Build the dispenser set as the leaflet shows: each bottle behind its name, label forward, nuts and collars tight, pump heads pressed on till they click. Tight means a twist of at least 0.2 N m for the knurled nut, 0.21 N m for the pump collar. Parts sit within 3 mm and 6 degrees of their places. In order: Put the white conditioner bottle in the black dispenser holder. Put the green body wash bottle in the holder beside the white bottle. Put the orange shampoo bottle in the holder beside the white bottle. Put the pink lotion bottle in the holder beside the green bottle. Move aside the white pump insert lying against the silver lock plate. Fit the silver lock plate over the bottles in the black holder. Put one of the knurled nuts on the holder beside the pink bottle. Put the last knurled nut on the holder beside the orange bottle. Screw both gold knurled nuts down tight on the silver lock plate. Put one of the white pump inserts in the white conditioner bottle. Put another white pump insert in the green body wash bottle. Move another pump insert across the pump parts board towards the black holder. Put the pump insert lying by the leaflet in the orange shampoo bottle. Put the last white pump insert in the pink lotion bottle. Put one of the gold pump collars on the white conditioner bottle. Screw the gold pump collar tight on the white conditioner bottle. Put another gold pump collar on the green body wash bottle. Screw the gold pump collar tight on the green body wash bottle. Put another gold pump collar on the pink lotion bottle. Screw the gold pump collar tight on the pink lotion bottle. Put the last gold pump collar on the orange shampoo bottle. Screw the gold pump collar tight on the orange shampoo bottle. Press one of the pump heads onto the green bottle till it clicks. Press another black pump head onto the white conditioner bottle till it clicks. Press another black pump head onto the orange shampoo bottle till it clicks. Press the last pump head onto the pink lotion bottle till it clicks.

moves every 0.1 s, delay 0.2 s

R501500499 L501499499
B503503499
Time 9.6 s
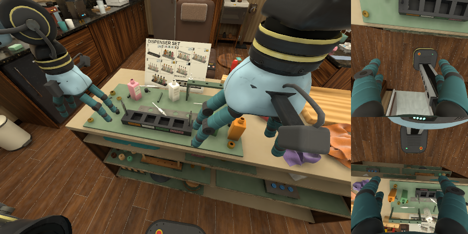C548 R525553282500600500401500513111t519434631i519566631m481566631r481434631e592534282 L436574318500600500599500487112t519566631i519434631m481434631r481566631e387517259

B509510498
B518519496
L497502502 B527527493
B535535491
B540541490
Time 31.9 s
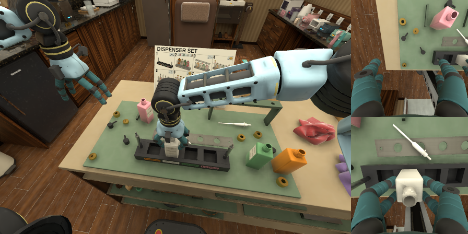C548 R496610315502600508599499485044t519470631i519530631m481530631r481470631e564529289 L425576338500600500599500487112t519566631i519434631m481434631r481566631e385534274

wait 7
R501500499t500509498i500484496m500484496r500516496
R501500499500499500500t500502499i500496499m500496499r500504499
Rt500498500i500502500m500502500r500498500
Rt500497500i500504500m500503500r500497500
Rt500496500i500504500m500504500r500496500
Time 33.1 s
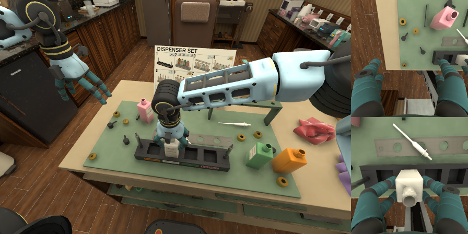C548 R496611315502600508599499486046t519469630i519531631m481531631r481469631e564530289 L425576338500600500599500487112t519566631i519434631m481434631r481566631e385534274

hold
Ri500502500m500503500
hold
Ri500501500m500501500r500499500
hold
R501493499t500491500i500510500m500509500r500490500
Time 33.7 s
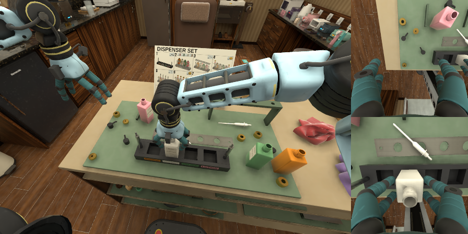C548 R496611315502600508599499486054t519464630i519535631m481536631r481465631e564530289 L425576338500600500599500487112t519566631i519434631m481434631r481566631e385534274

R501481498
R507468496500501500500
R518457494499502501500
R535458492499504501500t500499501
R552470492498505501500e548485480
R564484492498506500500
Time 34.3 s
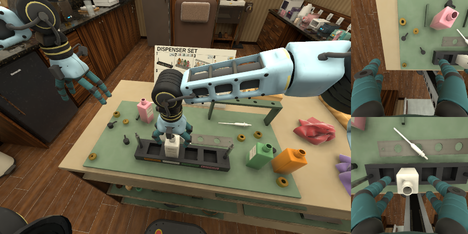C548 R499600314502600508599499485072t519456631i519545631m481544631r481455631e571524286 L425576337500600500599500487112t519566631i519434631m481434631r481566631e385534274

R570495493498507500500
R572500493498507500500
R572503493497508500500
R572504492497507500500
R573504492497508500500e550515460
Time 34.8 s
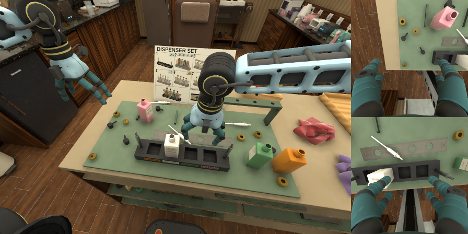C548 R526594311501600506597501476073t519455631i519545631m481544631r481455631e595524274 L425576338500600500599500487112t519566631i519434631m481434631r481566631e385534274

R573504492497507500500e546517457
R573503493498507500500e541520456
R569503493498507500500e535523458
R565503493498507499500e528522461
R556503493498506499500
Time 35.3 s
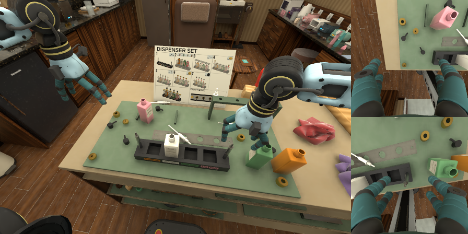C548 R556596309499600502594502466073t519455631i519545631m481544631r481455631e615532256 L425576338500600500599500487112t519566631i519434631m481434631r481566631e384534274

R545503495498505499500
R530502496
R517501497
hold
R502500499
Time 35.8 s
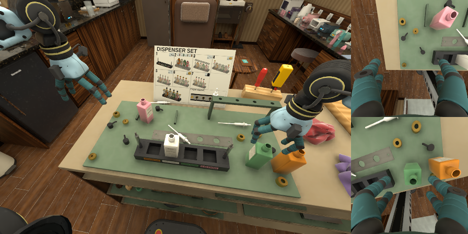C548 R576597307499600500591501459073t519455631i519545631m481544631r481455631e622539245 L425576338500600500599500487112t519566631i519434631m481434631r481566631e384534274

hold
hold
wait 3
R499500499
hold
hold
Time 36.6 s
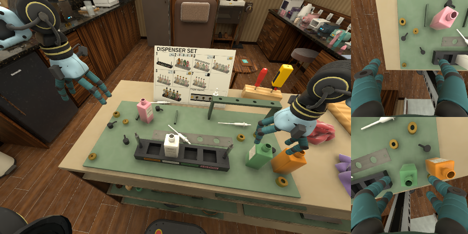C548 R577597307500600500591500459073t519455631i519545631m481544631r481455631e622539245 L425576338500600500599500487112t519566631i519434631m481434631r481566631e384534274

hold
R500509498500498500500
R499520498500496500500
R499531498500495500500
R499535499500495500500
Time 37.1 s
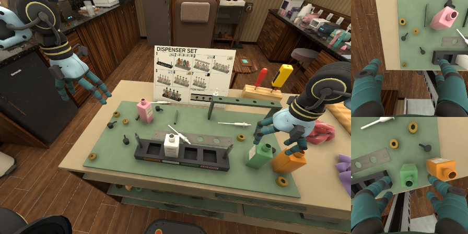C548 R576600307500600500592500460073t519455631i519545631m481544631r481455631e622540245 L425576338500600500599500487112t519566631i519434631m481434631r481566631e384534274

R500531499
R500524498
R500514498
hold
hold
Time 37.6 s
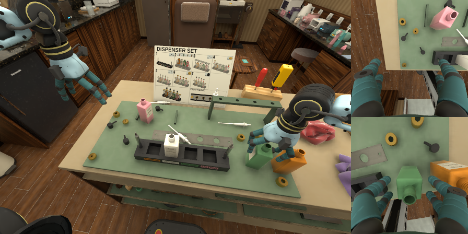C548 R576612307500600499593500464073t519455631i519545631m481544631r481455631e622543247 L425576338500600500599500487112t519566631i519434631m481434631r481566631e384534274

hold
R500500499500499500500t500505499i500494500m500494500r500506500
Rt500511499i500488500m500488500r500512500
Rt500511500i500488500m500488500r500512500
Rt500512500i500488500m500488500r500512500
R500499499t500504500i500494500m500494500r500506500
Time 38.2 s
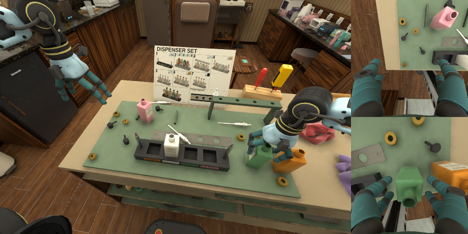C548 R576612307500600499594500465059t519463631i519538631m481537631r481462631e622543247 L425576338500600500599500487112t519566631i519434631m481434631r481566631e384534274

Rt500504500i500496500m500496500r500504500
Rt500505499i500492499m500492499r500507499
Rt500512498i500483496m500483496r500517496
Rt500517495i500474492m500474492r500526492
Ri500474492
R498493500501499500500t500516496
